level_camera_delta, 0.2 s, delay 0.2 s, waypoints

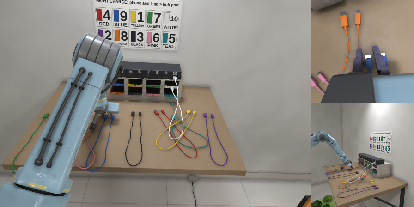R -204 594 786, 0 79 61, 100 0 -1, 23. Camera 609, 3 56 83, 100 -5 0

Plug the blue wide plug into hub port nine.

R498500481499499500499
